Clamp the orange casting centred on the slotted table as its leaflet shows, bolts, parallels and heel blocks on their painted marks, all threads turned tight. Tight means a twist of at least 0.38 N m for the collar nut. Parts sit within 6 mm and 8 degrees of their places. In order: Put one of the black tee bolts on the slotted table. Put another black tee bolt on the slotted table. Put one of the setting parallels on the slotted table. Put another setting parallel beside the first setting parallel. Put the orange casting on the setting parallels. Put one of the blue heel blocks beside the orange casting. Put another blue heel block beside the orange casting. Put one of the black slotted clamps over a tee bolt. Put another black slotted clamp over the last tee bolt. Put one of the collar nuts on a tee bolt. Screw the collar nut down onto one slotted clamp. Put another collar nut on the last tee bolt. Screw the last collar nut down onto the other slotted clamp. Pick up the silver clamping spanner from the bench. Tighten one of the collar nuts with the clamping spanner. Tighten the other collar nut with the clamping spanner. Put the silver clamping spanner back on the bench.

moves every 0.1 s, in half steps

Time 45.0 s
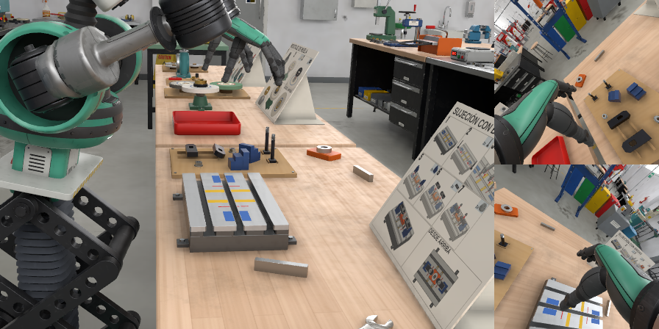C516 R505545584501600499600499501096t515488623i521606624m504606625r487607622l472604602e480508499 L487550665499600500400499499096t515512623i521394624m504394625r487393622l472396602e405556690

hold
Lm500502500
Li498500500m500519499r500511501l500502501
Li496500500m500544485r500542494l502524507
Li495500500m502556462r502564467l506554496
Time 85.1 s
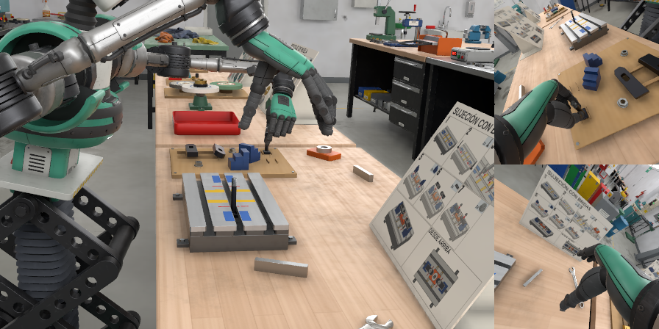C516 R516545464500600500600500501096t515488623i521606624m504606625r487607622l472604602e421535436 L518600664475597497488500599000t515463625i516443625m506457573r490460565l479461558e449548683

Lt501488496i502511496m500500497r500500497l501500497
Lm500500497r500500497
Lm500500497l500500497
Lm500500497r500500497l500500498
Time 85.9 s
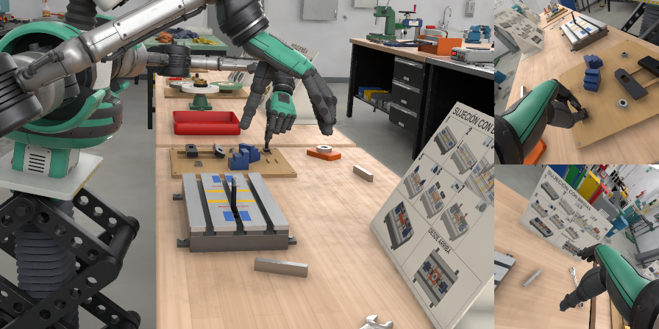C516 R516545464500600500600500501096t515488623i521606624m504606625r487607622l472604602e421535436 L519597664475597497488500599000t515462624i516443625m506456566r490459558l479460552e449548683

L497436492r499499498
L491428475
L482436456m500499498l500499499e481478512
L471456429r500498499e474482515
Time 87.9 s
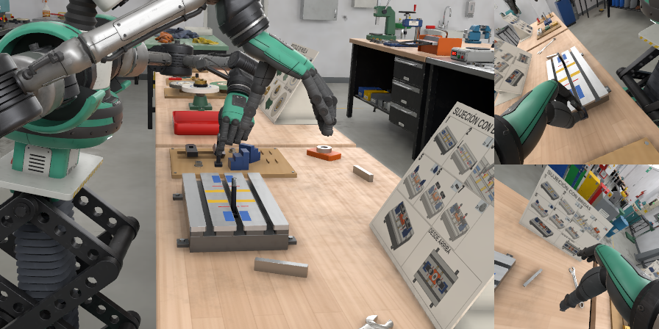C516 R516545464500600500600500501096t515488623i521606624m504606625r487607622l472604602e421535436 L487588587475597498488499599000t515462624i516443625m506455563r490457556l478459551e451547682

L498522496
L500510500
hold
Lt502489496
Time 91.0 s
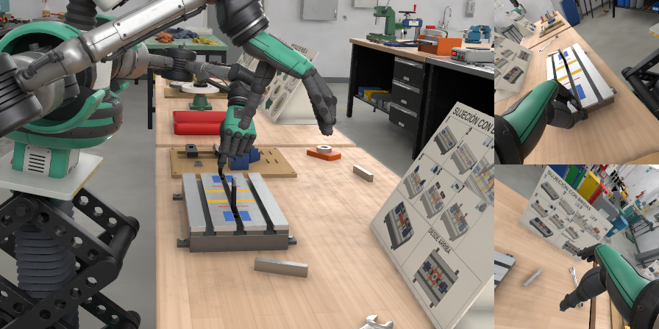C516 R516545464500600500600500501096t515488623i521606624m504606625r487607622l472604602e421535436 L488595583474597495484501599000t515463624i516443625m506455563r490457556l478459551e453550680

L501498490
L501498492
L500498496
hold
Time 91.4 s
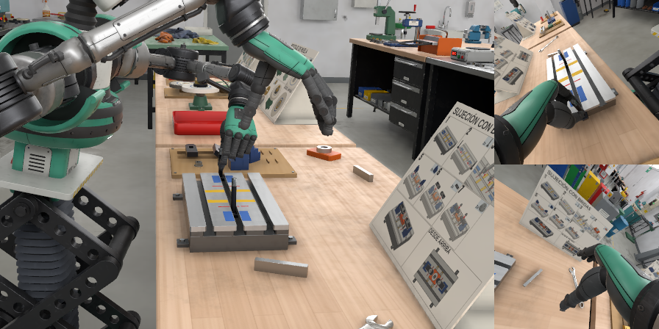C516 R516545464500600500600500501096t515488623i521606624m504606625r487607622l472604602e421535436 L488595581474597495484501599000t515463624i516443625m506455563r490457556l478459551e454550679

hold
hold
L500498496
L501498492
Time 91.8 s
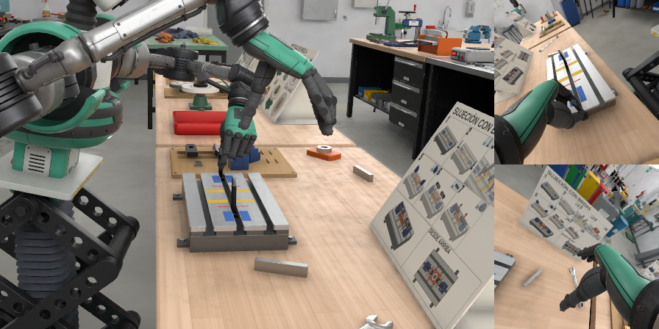C516 R516545464500600500600500501096t515488623i521606624m504606625r487607622l472604602e421535436 L488595581474597495484501599000t515463624i516443625m506455563r490457556l478459551e454550679

L502498484
L503498477
L503498473t503489497
L503498471498500502500
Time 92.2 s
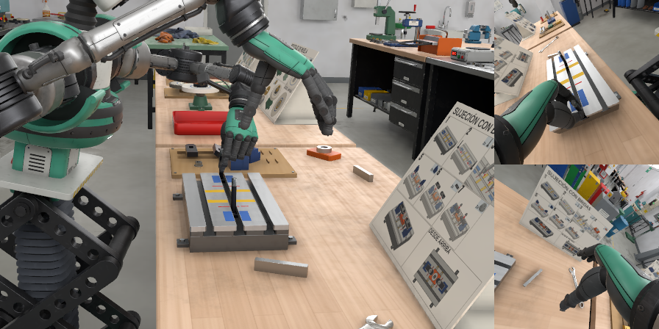C516 R516545464500600500600500501096t515488623i521606624m504606625r487607622l472604602e421535436 L489595577474597495484501599000t515463624i516443625m506455563r490457556l478459551e457550677

L502498469
L504496465
L505496457
L506496449
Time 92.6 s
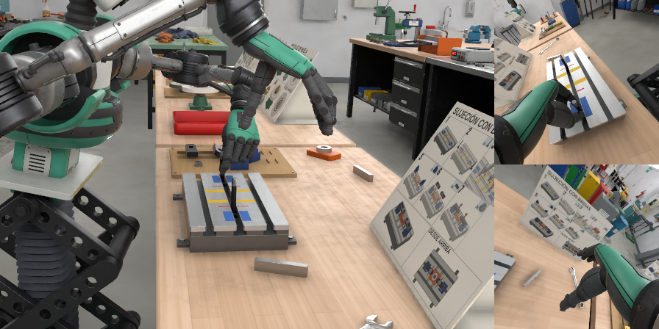C516 R516545464500600500600500501096t515488623i521606624m504606625r487607622l472604602e421535436 L490595570473596495484501599000t516463625i516443625m506455563r490457556l478459551e462552672

L505498445e538498463
L507498445
L504496451
L503496461
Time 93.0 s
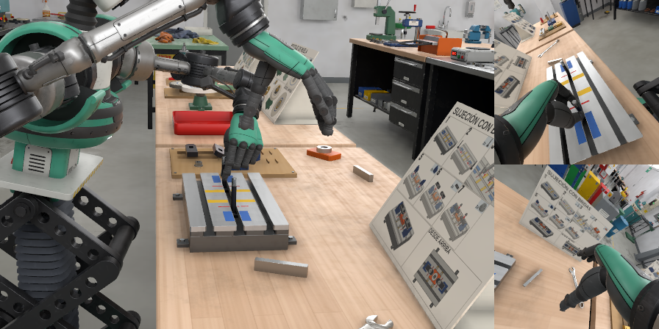C516 R516545464500600500600500501096t515488623i521606624m504606625r487607622l472604602e421535436 L491595560473596495485501599000t515464625i517443625m506455563r490457556l478459551e470552665

L501498474
L500498484
hold
hold
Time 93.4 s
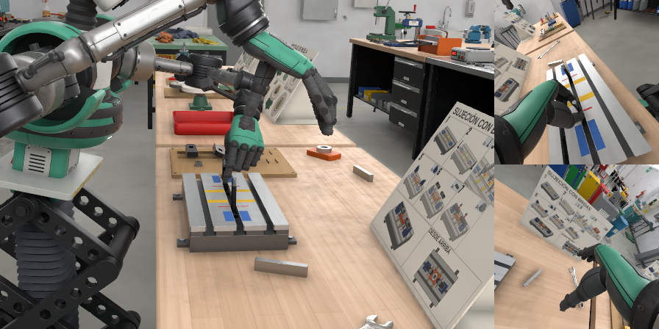C516 R516545464500600500600500501096t515488623i521606624m504606625r487607622l472604602e421535436 L491595556473596495484501599000t515464625i517444625m506455563r490457556l478459551e472552662

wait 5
Lt502492498i500506498
Lt500499500i500501500
Lt500501500i500499500
L500500500t500501500i500498500
Lt501501500i500498500
Lt501502500i500497500
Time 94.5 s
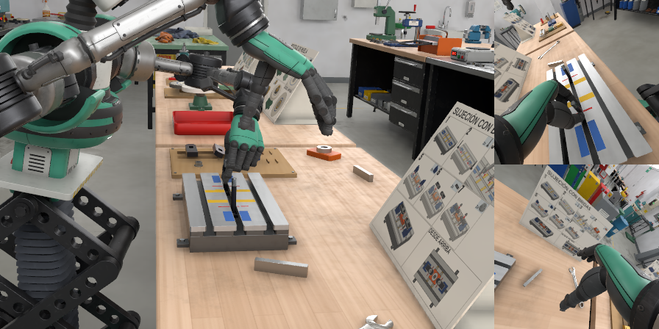C516 R516545464500600500600500501096t515488623i521606624m504606625r487607622l472604602e421535436 L491595556473596494484501599003t515466625i516442625m506455563r490457556l478459551e472552662

Lt501508499i500492500m500501503r500501502l500501501
Lt500507499i499493500m500500504r500501504l500501503
Lm500502506r500503505l501503504
Lm500500507r500501506l501501506
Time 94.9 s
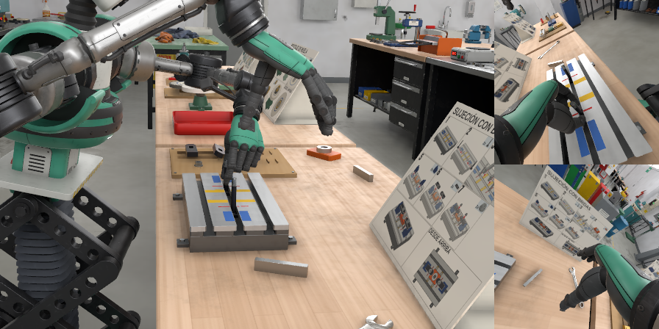C516 R516545464500600500600500501096t515488623i521606624m504606625r487607622l472604602e421535436 L491595556473596494484501599012t515473624i515434625m507457568r490459560l478461554e472552662

Lm500500505l500500504
Lm500499504r500500504l500500503
Ll500500502
Lt500499500m500500502r500500502
Lm500500502l501500502
L498498500t500502500i500497500r500500501
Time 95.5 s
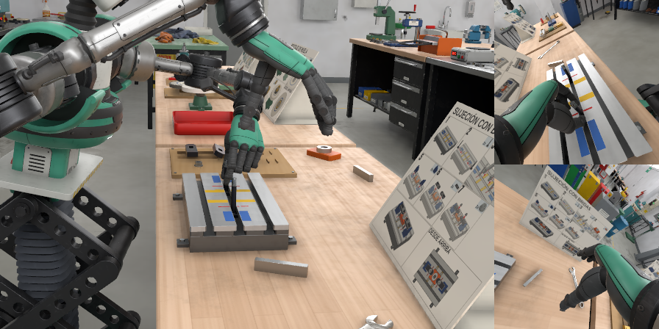C516 R516545464500600500600500501096t515488623i521606624m504606625r487607622l472604602e421535436 L491595556474596494484501599012t515473624i515434625m507457573r490459565l479461559e472552662

L498490498t500508500i500492500
L500476498t500513500i500487500
L500454498t500517500i500483500
L502434502t500518500i500482500
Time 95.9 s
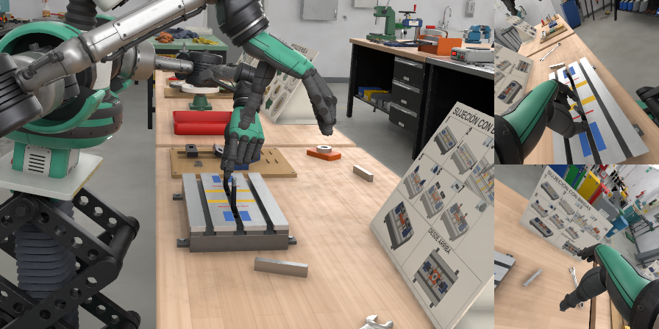C516 R516545464500600500600500501096t515488623i521606624m504606625r487607622l472604602e421535436 L491589556474596494484501599035t515487624i515419625m507456574r490460566l479461560e472551662

L514424512501498496500t500519500i500482500
L531426526503498494500t500518500i500485500
L556446543503498490500t500516499i500486499
L576470559504498485500e490478515
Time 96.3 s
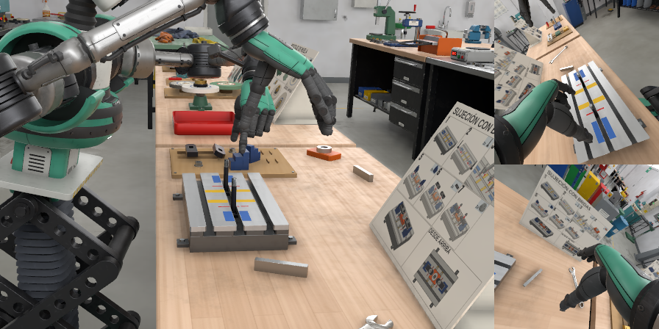C516 R516545464500600500600500501096t515488623i521606624m504606625r487607622l472604602e421535436 L499576562479598495483501599067t515509624i515398625m507456574r490460566l479461560e472545663

L587488570506496481500i500495499e486484520
L589494572506496481500e486488518
L589498572506496481500
L591496571506496481500
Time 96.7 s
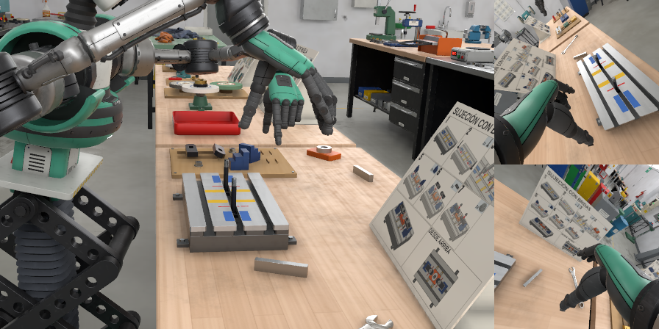C516 R516545464500600500600500501096t515488623i521606624m504606625r487607622l472604602e421535436 L518575576492600499480500598070t515512623i515396624m507456574r490460566l479461560e469543667

L591500571506496481500
L591498571505496479500
L589498572505496479500
L589498572505496479500e504492498
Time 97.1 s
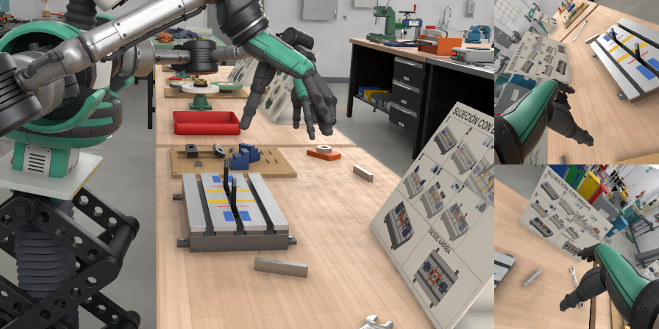C516 R516545464500600500600500501096t515488623i521606624m504606625r487607622l472604602e421535436 L538575590505600501478500598070t515512623i515396624m507456574r490460566l479461560e469543667

L589500572506496481500e507492493
L589498572506496481500e511494489
L589498572506496481500e514496484
L589498572505496479500
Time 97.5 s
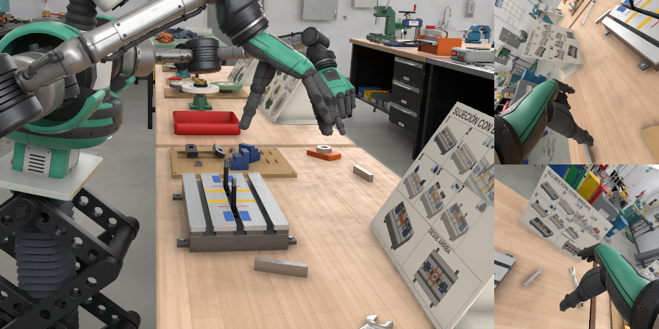C516 R516545464500600500600500501096t515488623i521606624m504606625r487607622l472604602e421535436 L554575603516599504476500597070t515512623i515396624m507456574r490460566l479461560e471542665

L589500570505496479500
L589502570505496479500
L583518564506496481500
L571542556506496485500
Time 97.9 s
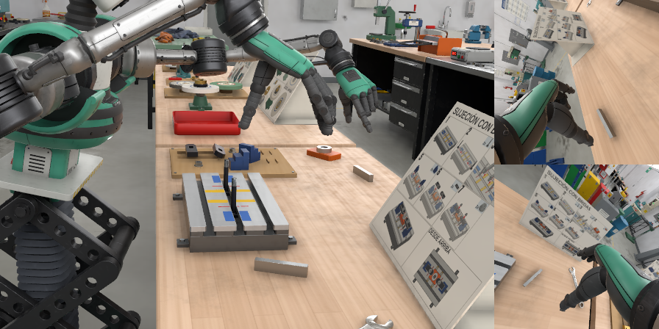C516 R516545464500600500600500501096t515488623i521606624m504606625r487607622l472604602e421535436 L574577618530595508473500596070t515512623i515396624m507456574r490460566l479461560e476542658

L549566536505498489500
L527582519
L509580505501500496500
L502568502e496524499
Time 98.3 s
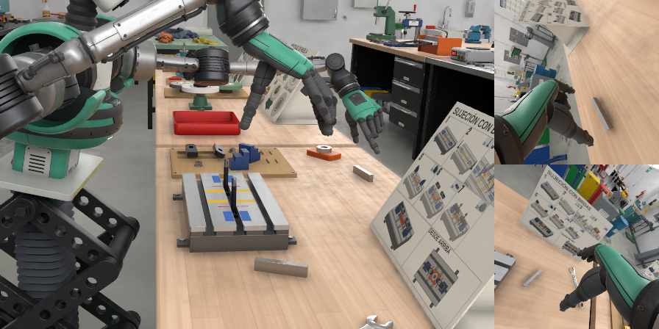C516 R516545464500600500600500501096t515488623i521606624m504606625r487607622l472604602e422535436 L580591621533594510473500596070t515512623i515396624m507456574r490460566l479461560e478548654

L500546500
L500528500
L500516498
hold
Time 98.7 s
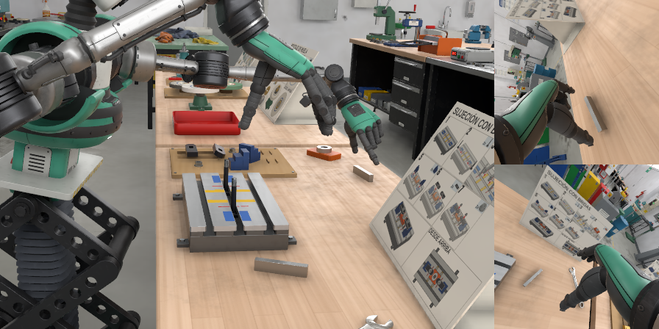C516 R516545464500600500600500501096t515488623i521606624m504606625r487607622l472604602e421535436 L580598621534594510473500596070t515512623i515396624m507456574r490460566l479461560e477550653

L500500500
hold
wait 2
L498506500
L496514502
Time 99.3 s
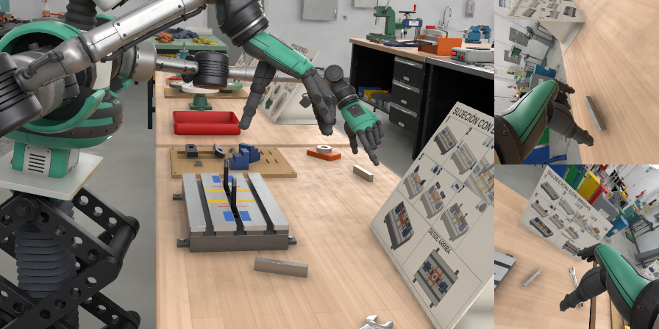C516 R516545464500600500600500501096t515488623i521606624m504606625r487607622l472604602e421535436 L580599621534594510473500596070t515512623i515396624m507456574r490460566l479461560e477550653

L492528503500500502500
L493536505
L494538503
L498530502
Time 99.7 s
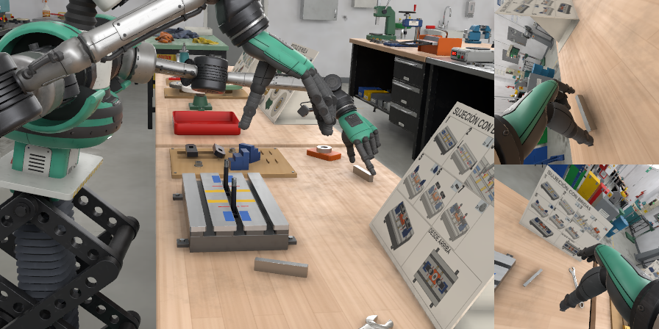C516 R516545464500600500600500501096t515488623i521606624m504606625r487607622l472604602e421535436 L578605622533594510473500596070t515512623i515396624m507456574r490460566l479461560e477553654

L500522500
L500514500
hold
hold
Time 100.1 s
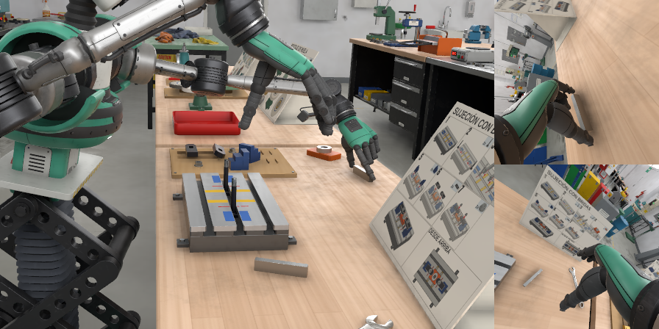C516 R516545464500600500600500501096t515488623i521606624m504606625r487607622l472604602e421535436 L578608622533594510473500596070t515512623i515396624m507456574r490460566l479461560e477555653

hold
Lt500491501i500505501
hold
Lt500492501i500505501
Li500499500
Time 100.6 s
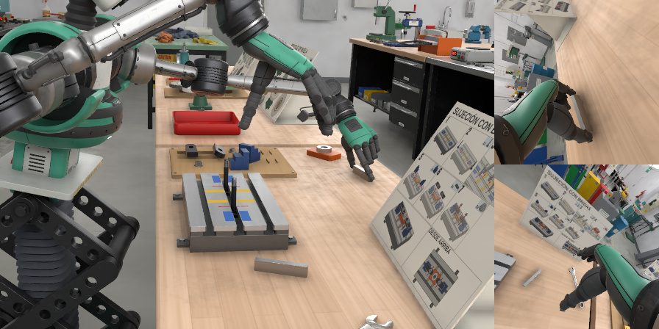C516 R516545464500600500600500501096t515488623i521606624m504606625r487607622l472604602e421535436 L578608622533594510473500596062t515506624i515402626m507456574r490460566l479461560e477555653

Lt500489502i500506501m500500498r500500498l500500498
Lt500482502i500513502m500500497r500500497l500500497
Lt500481502i500517503
Lt500481501i500518502m500500497r500500497l501500497
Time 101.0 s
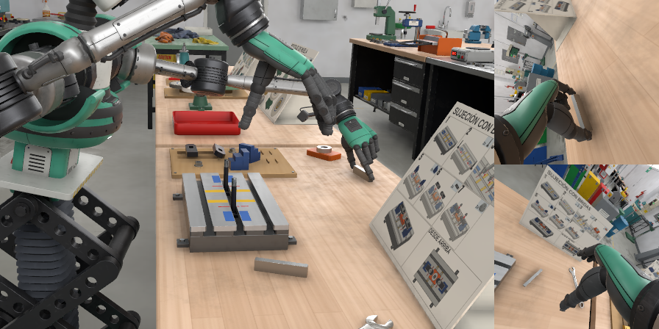C516 R516545464500600500600500501096t515488623i521606624m504606625r487607622l472604602e421535436 L578608622533594510473500596059t515503624i515402626m507456571r490460563l479461557e477555653

Lm500500497r500500497
Lm500500497l501499498
Lm500500497r500500497l500500498
hold
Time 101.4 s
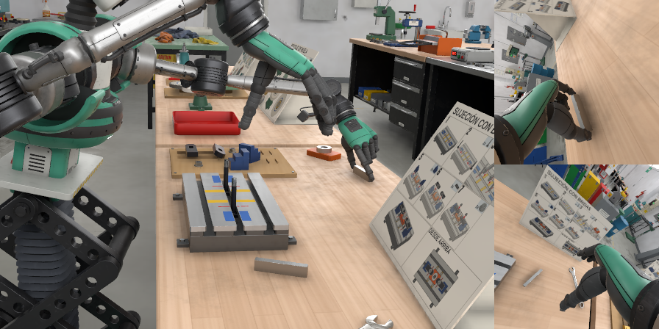C516 R516545464500600500600500501096t515488623i521606624m504606625r487607622l472604602e421535436 L578608622533594510473500596058t515503624i515403626m507456568r490460560l479461554e477555653

Lt501481501m500500497r500499497l500500498
hold
Lm500500497r500499498l500499498
hold
Lm500499498r499499498l500499499
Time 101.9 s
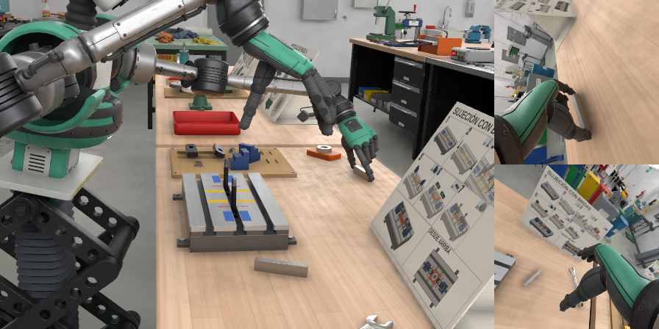C516 R516545464500600500600500501096t515488623i521606624m504606625r487607622l472604602e421535436 L579608622533594510473500596058t515502624i515403626m507456564r490459557l479460552e477555653

hold
hold
L500486498t500482501r500499499l500499499
L500474498
L500450500
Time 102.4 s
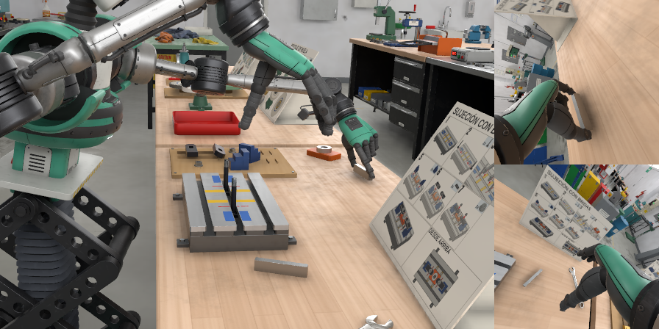C516 R516545464500600500600500501096t515488623i521606624m504606625r487607622l472604602e421535436 L579606622533594510473499596058t515502624i515403626m507455563r490458556l478459551e477554653

L498432500
L498416498
L498414498500502500500e503460508
L496414497e503458506
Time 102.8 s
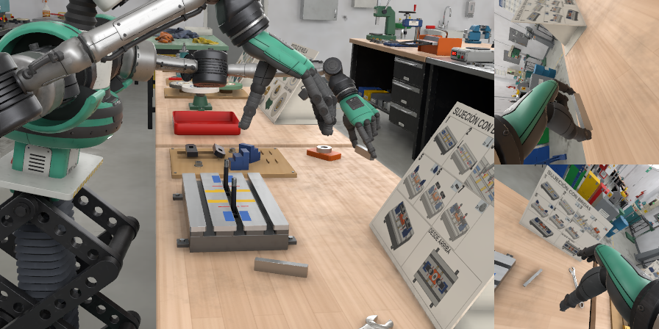C516 R516545464500600500600500501096t515488623i521606624m504606625r487607622l472604602e421535436 L578591622533594510473499596058t515502624i515403626m507455563r490457556l478458551e477548655

L489416489500506500500e501464506
L471426475500516500500e494474515
L453442460500526500500
L435464444500538500500
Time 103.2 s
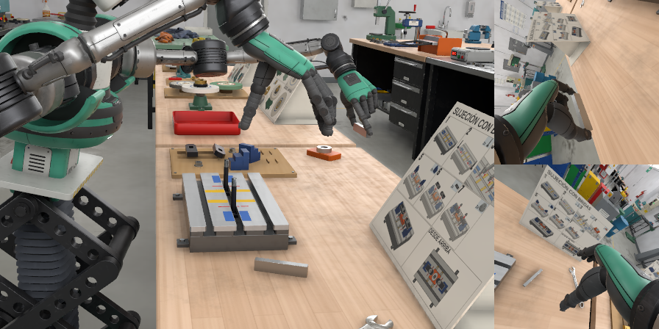C516 R516545464500600500600500501096t515488623i521606624m504606625r487607622l472604602e421535436 L575578619534594508480499598058t515502624i515403626m507455563r490457556l478458551e476543658

L421482433500544502500
L415498428500548502500
L414500426498550502500
L414500426498550502500e495508507
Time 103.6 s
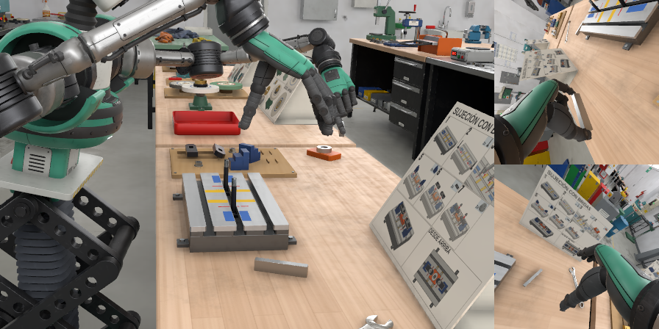C516 R516545464500600500600500501096t515488623i521606624m504606625r487607622l472604602e421535436 L557575604535594496514499599057t515502624i515403626m507455563r490457556l478458551e473545662

L416500426500550502500e496504502
L414500426500550502500e500506498
L414502424500550502500e505510491
L416502424498548502500e508510487
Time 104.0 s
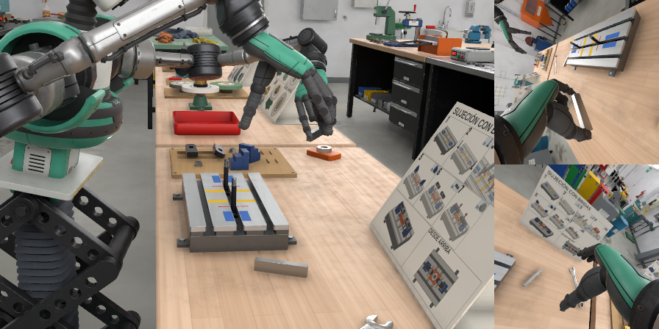C516 R516545464500600500600500501096t515488623i521606624m504606625r487607622l472604602e421535436 L540575589531594485546499589058t515502624i515403626m507455563r490457556l478458551e472546663

L416502424498548502500e514508480
L416500424500550502500
L416500424500550500500
L416500424500548500500
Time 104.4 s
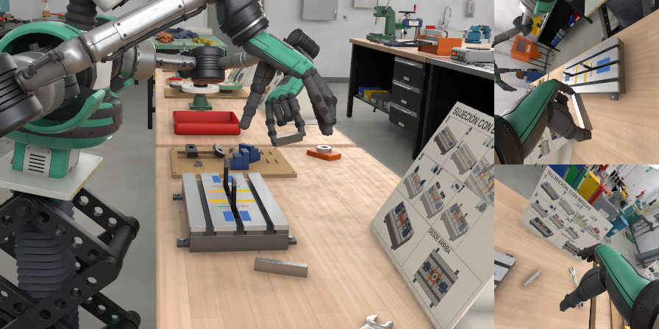C516 R516545464500600500600500501096t515488623i521606624m504606625r487607622l472604602e421535436 L525575576525594477570499571058t515502624i515403626m507455563r490457556l478458551e475548658

L416500426500548502500
L416498426500550502500e524502453
L418500425500548502500e526500448
L420508427500546502500e523504445
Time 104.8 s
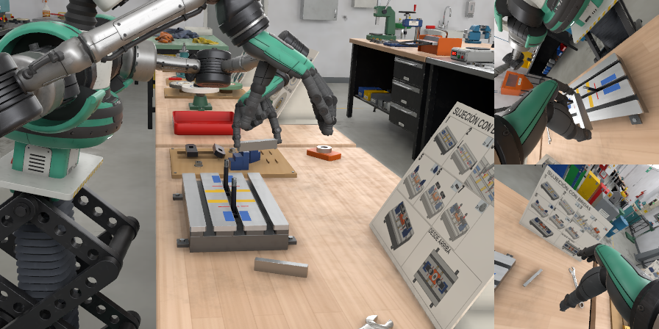C516 R516545464500600500600500501096t515488623i521606624m504606625r487607622l472604602e421535436 L505575559514594470592499540058t515502624i515403626m507455563r490457556l478458551e480548649

L425520433500544502500e521512441
L441540447500536500500e512520454
L459560465500524500500e504528469
L480564482e499530488
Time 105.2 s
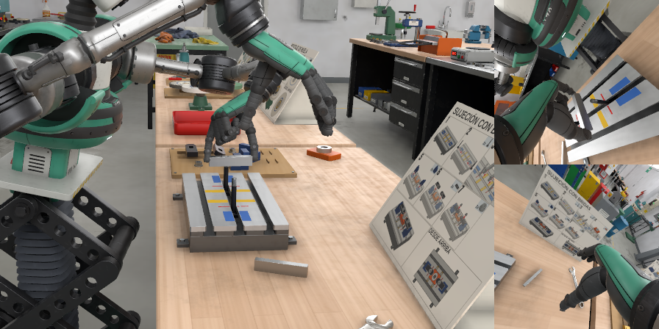C516 R516545464500600500600500501096t515488623i521606624m504606625r487607622l472604602e421535436 L493583548506594467599499516057t515502624i515403626m507455563r490457556l478458551e483552639

L493554495498504500500e496524499
L498538500t499482501i502517502
L500522502
hold
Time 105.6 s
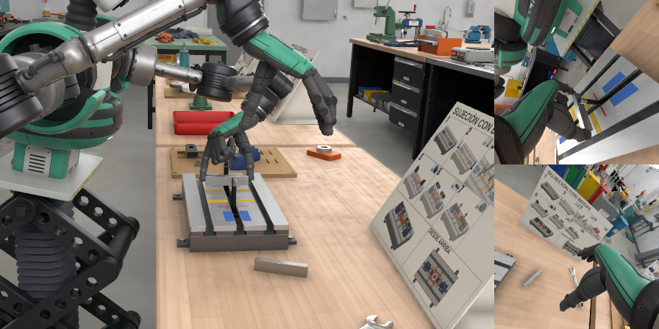C516 R516545464500600500600500501096t515488623i521606624m504606625r487607622l472604602e421535436 L492592547505594466599500514058t515502624i516402626m507455563r490457556l478458551e482556639

L500504500
hold
hold
hold
L500498502t501482501i499517502
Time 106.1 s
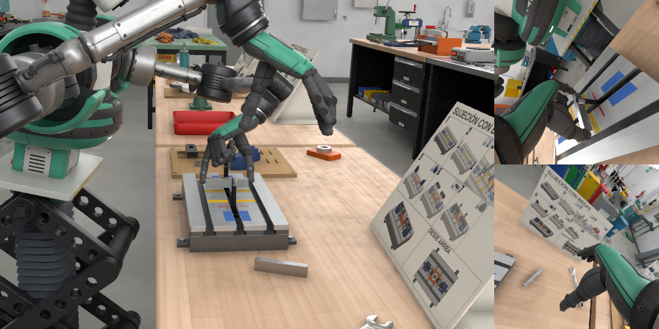C516 R516545464500600500600500501096t515488623i521606624m504606625r487607622l472604602e421535436 L492592547505594466599500514058t514502624i517402626m507455563r490457556l478458551e482557639

L500500502500498502500
L500504504498496502500
L502506504498496502500
L503506506498496502500
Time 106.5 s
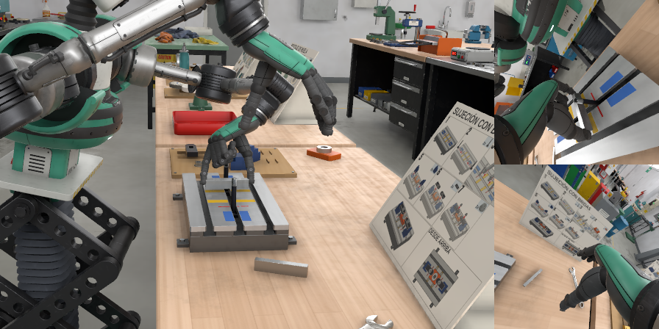C516 R516545464500600500600500501096t515488623i521606624m504606625r487607622l472604602e421535436 L492593548505594466599501516058t515502624i516402626m507455563r490457556l478458551e481557640

L500506504
L500508502498498502500
L500508500
L500506500
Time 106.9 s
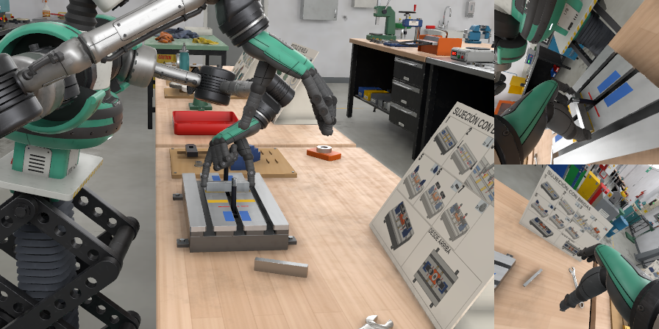C516 R516545464500600500600500501096t515488623i521606624m504606625r487607622l472604602e421535436 L492595548504594465598503518058t515502624i516402626m507455563r490457556l478458551e481559641

L498504500t502482501
hold
hold
hold
L500498500500500500500
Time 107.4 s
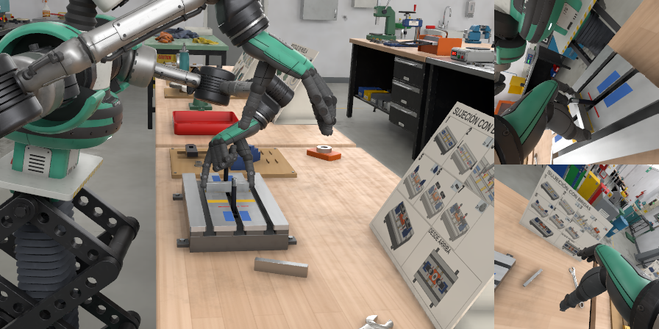C516 R516545464500600500600500501096t515488623i521606624m504606625r487607622l472604602e421535436 L492595548504594465598502518058t514502624i515403626m507455563r490457556l478458551e481559641

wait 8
Lt501491501i500508501
Lt500499500i500501500
Lt500501500i500499500
Lt500502500i500498500
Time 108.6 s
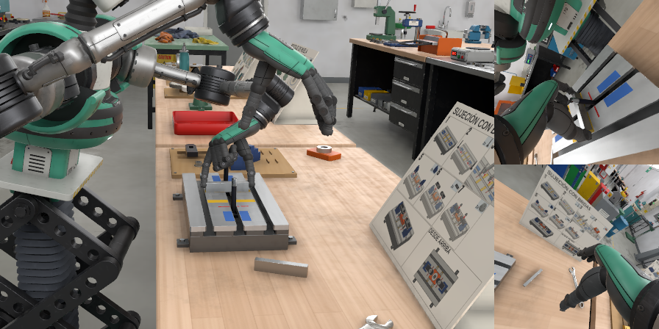C516 R516545464500600500600500501096t515488623i521606624m504606625r487607622l472604602e421535436 L492595548504594465598502518060t515503624i515401625m507455563r490457556l478458551e481559641

Lt500503500i500498500
Lt500503500i500498500
Lt500506499i500496498m500501504r500500503l500501503
Li500495498m500502507r500501503
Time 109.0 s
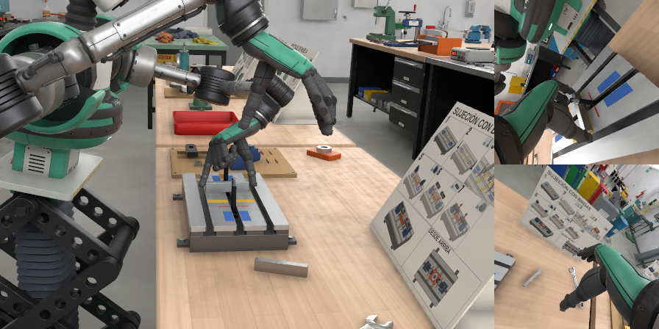C516 R516545464500600500600500501096t515488623i521606624m504606625r487607622l472604602e421535436 L492595548504594465598502518066t515508624i515398625m507456565r490458557l478459552e481559641

Lm500502508r500502507l501502506
Li500494498m500500506r500501505l500501504
Li500496498m500499504l500500503
Li500498499m500499503r500500502l500500502
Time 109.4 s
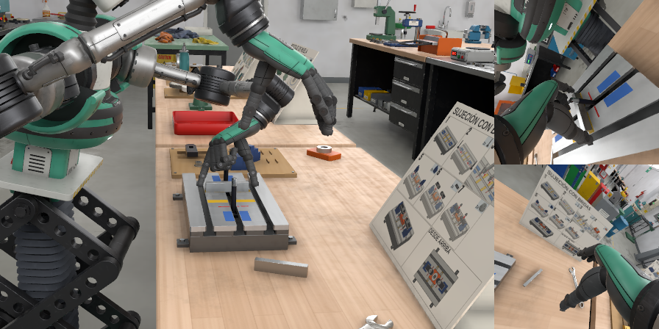C516 R516545464500600500600500501096t515488623i521606624m504606625r487607622l472604602e421535436 L492595548504594465598502518070t515510623i515394623m507457573r490459563l478460557e481559641

Li500502501r500500502
Lr500500502
Lr500500502l501500501
Ll501500501
hold
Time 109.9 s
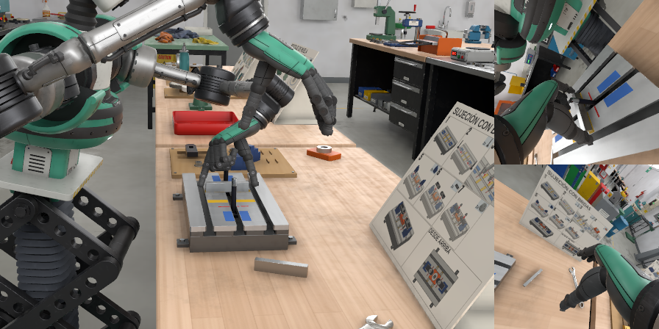C516 R516545464500600500600500501096t515488623i521606624m504606625r487607622l472604602e421535436 L492595548504594465598502518069t515510623i515396624m507456574r490459565l479460559e481559641

Lr500501501l500501501
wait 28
L500498500
L500492500
L500480500
L500456500
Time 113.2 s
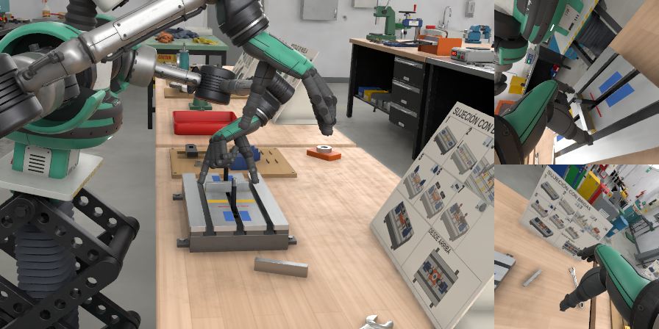C516 R516545464500600500600500501096t515488623i521606624m504606625r487607622l472604602e421535436 L492593548504594465598502518069t515510623i515396624m507456574r490460566l478461560e481558641

L500436500
L498422500
L498416500e509462495
L498416500500500502500e509458493
